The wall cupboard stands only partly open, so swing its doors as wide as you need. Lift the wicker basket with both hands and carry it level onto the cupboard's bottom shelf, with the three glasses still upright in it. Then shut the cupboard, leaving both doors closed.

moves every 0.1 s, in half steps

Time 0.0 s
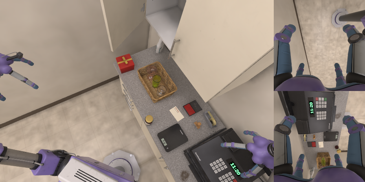C565 R643709261500600500406500535195t500390679i609500679m500609679r391500679 L347670346500600500594500465195t500610679i610500679m500390679r390500679

Rt500501500i499500500m500499500r501500500 Lt500499500i499500500m500501500r501500500
R492500506503496503500t500512500i488500500m500488500r512500500 L508508499499500494500t500488500i488500500m500512500r512500500
R479500516508490508500 L519518498497500484500i488500500m500512500r512500500
R462498528515480513500t500510499i489500499m500489499r511500499 L531532497497502473500t500490500i489500500m500511500r511500500
R449498538521474517500t500506499i490500499m500490499r510500499 L544542496495502463500t500494500i489500500m500511500r511500500
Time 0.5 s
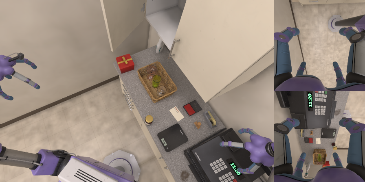C565 R637709266493600507403491524173t500403679i596500679m500596679r404500679 L352675345514599498593487464174t500597679i597500679m500403679r403500679

R436498548526468519500t500505500i489500500m500489500r511500500 L558550494490502454500t500495500i489500500m500511500r511500500
R426498555532462523500t500506500i488500500m500488500r512500500 L569556493487502447500t500495500i489500500m500511500r511500500
R421494559537460523500t500507500i487500500m500487500r513500500 L575556495487506440500t500494500i489500500m500511500r511500500
R419492560539460524500t500508500i488500500m500488500r512500500 L575552497486508438500t500492500i489500500m500511500r511500500
R419492558541462523500t500508500i488500500m500488500r512500500 L574544500485510441500t500492500i489500500m500511500r511500500
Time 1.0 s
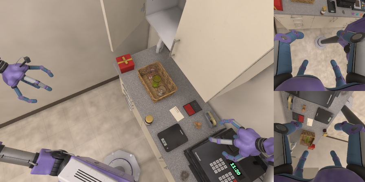C565 R617707281468590529405471485144t500414679i578500679m500578679r422500679 L372688344558580486573441465146t500587679i579500679m500421679r421500679

R420492557543464523500t500509500i488500500m500488500r512500500 L574538504486512443500t500491500i489500500m500512500r511500500
R422490556545466524500t500509500i488500500m500488500r512500500 L571528508490514443500t500491500i488500500m500512500r512500500
R422488556547468523500t500510500i488500500m500488500r512500500 L566522510494518442500t500491500i488500500m500512500r512500500
R424486556550472524500t500510500i488500500m500488500r512500500 L560516513500520441500t500491500i488500500m500512500r512500500
R429486551552474523500t500512500i488500500m500488500r512500500 L552512514507522442500t500491500i488500500m500512500r512500500
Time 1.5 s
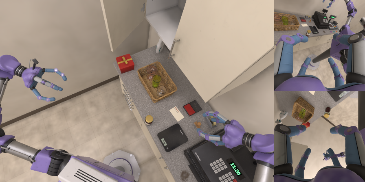C565 R595703296441566548422469446111t500429679i560500679m500560679r440500679 L391693345586541470528412461115t500573679i562500679m500438679r438500679

R432486550554476524500t500512500i488500500m500488500r512500500 L547506512512522444500t500489500i488500500m500512500r512500500
R434484549557480525500t500512500i490500500m500490500r510500500 L541502514514520443500t500488500i488500500m500513500r512500500
R442482546556486523500t500512500i495500500m500495500r505500500 L538498516514516443500t500488500i487500500m500513500r513500500
R452484539553490520500t500512500i496500500m500496500r504500500 L533498516511512447500t500487500i489500500m500511500r511500500
R458486534553492520500t500501500 L531498515510510449500t500487500i494500500m500506500r506500500
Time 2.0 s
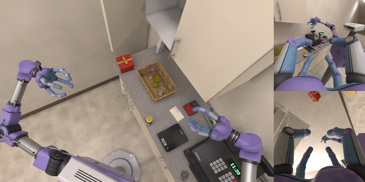C565 R579698308424527559436488424081t500448679i549500679m500549679r451500679 L401692348591501459478417449078t500554679i545500679m500456679r455500679

R465486531555496519500t500508498i484500496m500484496r516500496 L533498520508506448500t500487500i496500500m500504500r504500500
R472488530555498519500t500504500i499500500m500499500r501500500 L538500527504504446500t500495499i492500498m500508498r508500498
R480488524552500518500t500511498i489500497m500489497r511500497 L545502528496502451500t500496500i498500500m500501500r502500500
R484490523547502516500t500501501i507500502m500507502r493500502 L550504533488502457500t500492497i489500496m500510496r511500496
R487490519542504516500 L552506534483504462500t500483494i480500491m500520491r520500491
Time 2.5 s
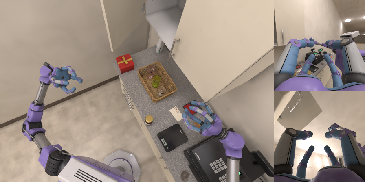C565 R573693315422487562437513424068t500455678i542500678m500542678r458500678 L412691355581462456443433453057t500541678i536500677m500464677r464500677

R491490515538506516500i508500502m500508502 L552506534479506468500t500499501i503500501m500497501r497500501
R493490514535508515500 L553504536476508471500t500504503
R493492514534510513500 L551504536475510474500
R492492517535512515500 L555504539472512477500
R493490518536514517500 L561504543469516479500t500501500
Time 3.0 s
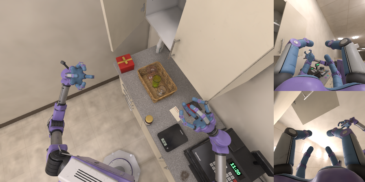C565 R571689318431457558429528436075t500453679i547500679m500547679r453500679 L426691365564434461424441474062t500541679i541500679m500459679r459500679

R491490519537518519500 L564504546466520478500
R492490521533522520500 L564504546466522478500
R494490525531526521500 L567506547467524480500
R492490527529528520500 L566504545468524482500
R493492529522532519500 L564504546468524482500
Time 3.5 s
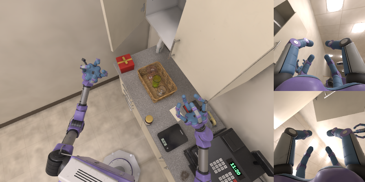C565 R570686324453430554412529462075t500453679i547500679m500547679r453500679 L442691377542414472411455508063t500542679i541500679m500459679r459500679

R493492529519534518500 L560504546470524483500
R494492531514536518500 L562504547472522482500
R496494535510538517500 L566504550471522480500
R495492533505538517500 L565504548471520478500
R496494535500540515500 L564506550472516475500
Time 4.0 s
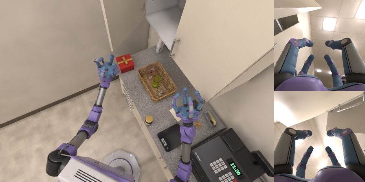C565 R570683333484419557401517497075t500453679i547500679m500547679r453500679 L458691390519402489409478536063t500542679i541500679m500459679r459500679

R495496542494540511500 L563506557472512475500
R495496544490538511500 L563506557471508474500
R494496544484532509500 L551506550472502477500
R488498547480526504500 L535506544477494482500
R483500549478524499500 L524506540480490485500
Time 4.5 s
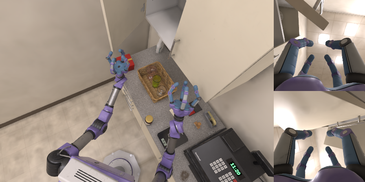C565 R568682345509426567404512525075t500453679i548500679m500547679r453500679 L471693404498401511409507540063t500542679i541500679m500459679r459500679

R476500563473524494500 L516504537481488487500
R469500577466524487500 L507504530484486488500
R460498588458524479500 L500500520490488491500
R457500591457522473500
R458498589458516469500
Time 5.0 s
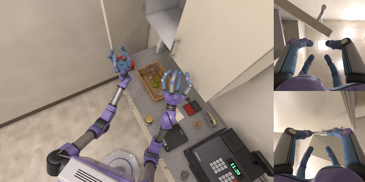C565 R559683367515448584415537538075t500453679i548500679m500547679r453500679 L472693410489403520407517531063t500542679i541500679m500459679r459500679

R459500586457514467500
R467498578460512470500
R471496572464510474500
R480496559471510480500
R487494545478508486500
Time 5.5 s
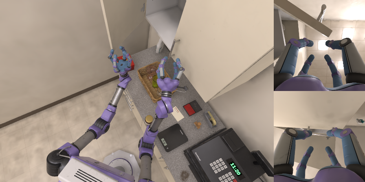C565 R551683386514473595431566529075t500453679i548500679m500548679r453500679 L472693410489403520407517531063t500542679i541500679m500459679r459500679

R494496527486504493500
R500498511
hold
hold
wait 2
R496488500497502499500t500505500i495500500m500495500r505500500
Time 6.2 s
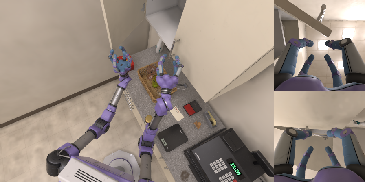C565 R551683388515477596433569527075t500453679i548500679m500547679r453500679 L472693410489403520407517531063t500542679i541500679m500459679r459500679

R491476504493506499500
R499474527486514504500t500505500i495500500m500495500r505500500
R512484552479522507500t500505500i495500500m500495500r505500500
R519490557479524507500t500505500i495500500m500495500r505500500
R514490546481522506500t500505500i495500500m500495500r505500500
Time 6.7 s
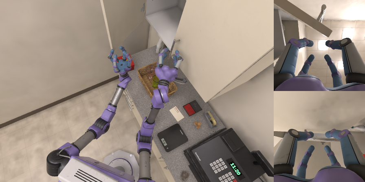C565 R553678396528490595434570527060t500461679i540500679m500540679r460500679 L472693410489403520407517531063t500542679i541500679m500459679r459500679

R508494534485518505500t500505500i495500500m500495500r505500500
R503496523488512503500t500505500i495500500m500495500r505500500
R499498513491506504500t500505500i495500500m500495500r505500500
R499496507495504502500t500505500i495500500m500495500r505500500
R497498503496502502500t500505500i495500500m500495500r505500500
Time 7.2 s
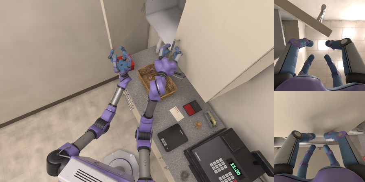C565 R554677402537500593434571526045t500468679i533500679m500533679r467500679 L472693410489403520407517531063t500542679i541500679m500459679r459500679

R500500504t500505500i495500500m500495500r506500500
Rt500505500i494500500m500494500r506500500
R502500504t500505500i494500500m500494500r506500500
R502500504t500505500i494500500m500494500r506500500
R502500504t500505500i494500500m500494500r506500500
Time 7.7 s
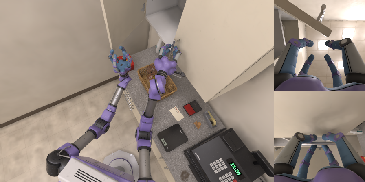C565 R554677403537501593434571526030t500476679i525500679m500525679r475500679 L472693410489403520407517531063t500542679i541500679m500459679r459500679

Rt500505500i494500499m500494499r506500499
R501500502t500505500i494500499m500494499r506500499
R502500504t500505500i494500500m500494500r506500500
R502500504t500505500r505500500
R501500502t500505500i495500500m500495500r505500500
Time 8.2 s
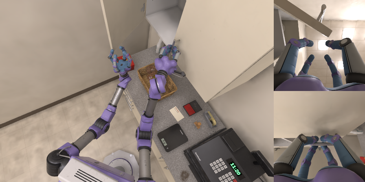C565 R554677404537501593434571526014t500484679i517500679m500517679r483500679 L472693410489403520407517531063t500542679i541500679m500459679r459500679

Rt500505500i494500500m500494500r506500500
Rt500500499i494500500m500494500r505500500
Rt500499499i494500499m500494499r501500499
Ri493500499m500499499
R496500495500498500500t500507497i490500494m500490494r511500494 L495502502498498496500
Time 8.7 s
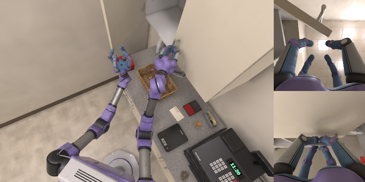C565 R554677404537501593434571526008t500485679i511499680m499512680r487500679 L472693410489403520407517531063t500542679i541500679m500459679r459500679

R487500486498494501500t500519489i474501481m501473481r528500482 L484502507495496489500
R479498478496488502500t500529481i460501466m501459467r542500468 L479502512493492485500
R472498471496486502500t500531477i458501462m501457462r544500463 L479502512494486487500
R472498471496484502500t500528479i460500464m500458464 L481502511493486490500
R473498473496482500500t500499500i497499498m499496498r503500498 L486502508493488494500
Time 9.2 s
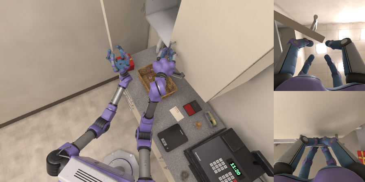C565 R548678400528504596431570517000t500491676i508501677m501509678r492500677 L467694413478405523406527522063t500542679i541500679m500459679r459500679

R470500467496480500500t500511493i480499487m499479486r519500487 L490500507494490496500
R465500461496476500500t500522484i465499472m500464471r535500472 L490500507494490496500
R457498451494472501500t500529479i458500464m500457463r542500464 L490502507494490496500
R452498441494466501500i460499464 L492502508495492498500
R447498430494462501500t500527480m500459464 L492500508495492498500
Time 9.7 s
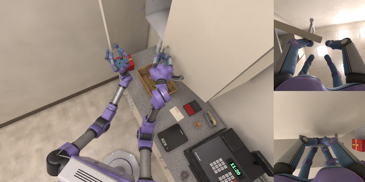C565 R537678390506508600429571499000t500491676i507502677m500510678r491500677 L464695415473407526406531512063t500542679i541500679m500459679r459500679

R447498421494460501500 L492500508495490498500
R449500415494462501500t500526480 L492502508493490499500
R453500409495462498500 L491502510493490499500
R457498403495464498500 L491502510493488499500
R462500399495466498500 L492500512493488499500
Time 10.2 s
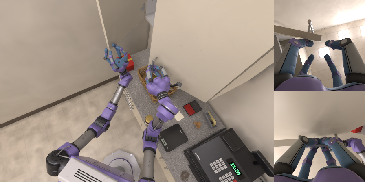C565 R522678369474511596434570474000t500491676i507502677m500510678r491500677 L461695418469409528405532501063t500542679i541500679m500459679r459500679

R468500394493468499500 L492500512491488500500
R475498389492470497500 L492500512491488500500
R482498385491474495500 L494502511489488500500
R487500381490478493500 L494502511490488502500
R495498380489484494500 L495500513490488502500
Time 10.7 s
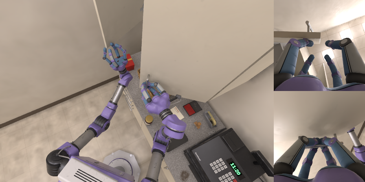C565 R513678340453517587444570456000t500491676i507502677m500510678r491500677 L459696422467411532406531488063t500542679i541500679m500459679r459500679

R504498380488492492500 L492500517490488502500
R513500381488498492500 L492500517488488503500
R519498380486504493500 L492500517489488505500
R527498383486512493500 L497500519489490505500
R531500388485518491500 L496500521489490505500
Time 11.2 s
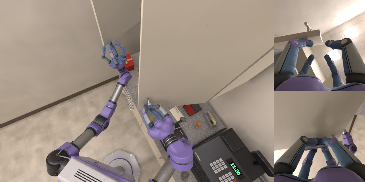C565 R516678309456528585446568450000t500491676i507502677m500510678r491500677 L457696426466413536407526475063t500542679i541500679m500459679r459500679

R536500394486524493500 L495500522489492505500
R541498401489528496500i460499465 L493500523489494505500
R545500405490530498500t500522483i466498471m500464470r535499471 L492500526486494504500
R549500408492532497500t500516488i473498479m499471478r528499479 L494498525488496503500i501500500
R551500414495536498500t500511492i481498486m499479485r520499486 L496496526490500502500
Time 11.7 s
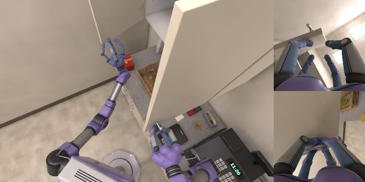C565 R527678283480536591437566460001t500489677i508500677m500510678r491499677 L455696433468416543407519467063t500542679i541500679m500459679r459500679

R553502422497538499500t500505496i489498492m499488492r511499492 L495496528490504502500
R557502426498540501500t500500499i498498498m498497498r502499498 L493496529490504502500
R552500435500534500500t500499500i500499499m498500499r501499499 L494496527489502500500
R540500452501528502500r501499499 L492498527489502500500
R524504470500518500500 L494496525490502502500
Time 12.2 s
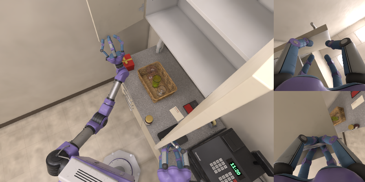C565 R541678267509536593427566482007t500485678i512497678m499511678r489498678 L454695441470419551406515468063t500542679i542500679m500459679r459500679

R510504487 L494496525490502502500
Rt500510495i484503491m499487493r514500492 L498496521491506500500
Rt500522486i468503477m500471479r530501478 L502498514495508498500
Rt500530478i457503463m500460465r541501464 L507500506496512495500
Rr540502465 L509500500498514495500
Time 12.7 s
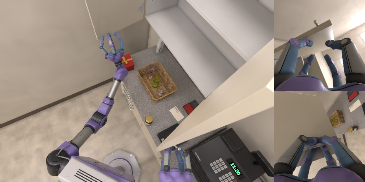C565 R543678265512536592426566484000t500488677i509497677m501507675r491497676 L454695446473423557405514473063t500542679i542500679m500459679r459500679

Rt500528479i459502465m498463468r539502466 L513500494500516491500
R498500495m498464469 L516500493502516490500
Rt500528480 L517500490502518490500
Rt500529480i459502465r540502467 L517500488503520488500
L520500487502522486500
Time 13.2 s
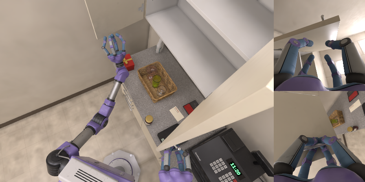C565 R543678265512536592426566484000t500489677i509498677m502506675r491498676 L458695444475424561403522489063t500542679i542500679m500459679r459500679

L523502488502524486500
Rm498463468r540502465 L522500490501524487500
L521502493501524487500
L515500493500518491500
hold
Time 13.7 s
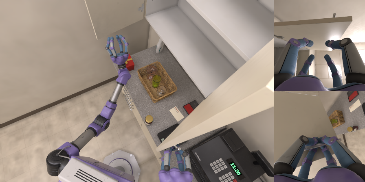C565 R543678265512536592426566484000t500489677i509498677m502506675r492499677 L464695442479427565406534508063t500542679i542500679m500459679r459500679

hold
hold
hold
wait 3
R498500495t500526481i460502467m498465470r538501468 L504508500498508496500
R498498495501500502500t500510490i479502482m498484485r519501483 L512518501498518495500
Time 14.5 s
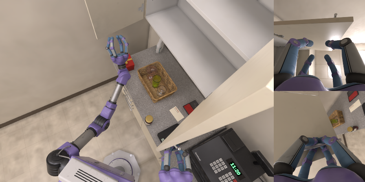C565 R543678265512536592426566484000t500489677i509498677m502506675r492499677 L465696442480427565407535511063t500542679i542500679m500459679r459500679

R499498494503502501500t500484500i512502497m498516499r487501498 L521528502496528491500
R499496494t500475501i529502501m498534503r468501502 L526536504495536489500
Ri533503503m498534506r468502504 L530544504492544486500
R501496497t500482502i530502503m499524505r468502505 L534552507488548483500
R503498501502502499500i512500502r485501502 L538556507486550482500
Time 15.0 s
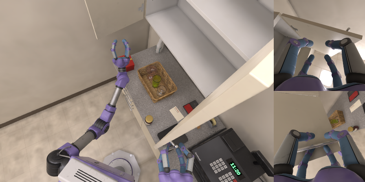C565 R543677264513535593426566485056t500463678i540500678m500538679r461500678 L472706444496433574420547538063t500542679i542500679m500459679r459500679

R503496497t500495501i502500501r496500501 L539556504485550481500
R503492492504504500500r502500500 L537558503482548479500
R502488486506506499500r503500500 L537558503478546479500
R497486473510506498500 L537558499476546480500
R490482463512504497500 L537556499476546480500
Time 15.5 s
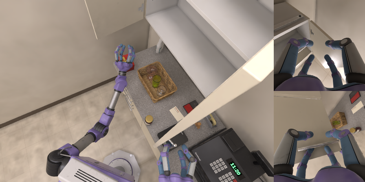C565 R544674261517530594426567492064t500458679i542500679m500542679r457501679 L483722445518446582452568556063t500542679i542500679m500459679r459500679

R489468461515502495500r502499500 L536560497473544479500
R492458466519500494500 L536556497471542480500
R497462477515500493500 L527544497477532484500
R501472482510502493500 L516526497485520491500
R503476488508502494500 L511522500489512494500
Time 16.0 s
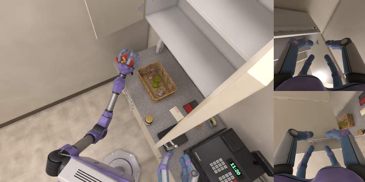C565 R542666253519517597430571502064t500458679i542500679m500542679r459500679 L492735444537458583482584550063t500542679i542500679m500459679r459500679

R501478488506500495500 L509520500489512494500
R501480488506500493500 L510518498487512495500
R503480488506500493500 L510516498487512495500
R513476490505504491500 L514524498485514491500
R548464494502510484500 L524540494474524485500
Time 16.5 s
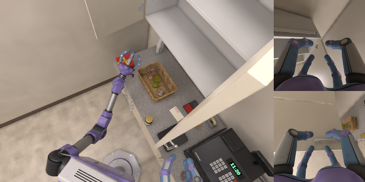C565 R544659250521510597434575506064t500458679i542500679m500542679r459500679 L495740443544465583493591542063t500542679i542500679m500459679r459500679

R578466509492514482500 L533558490463532481500
R591496543479512498500 L534564487456534480500
R587530573471508519500 L534564487454532481500
R577558589468508532500 L530558489458528484500
R565574587469508538500 L526550489464524488500
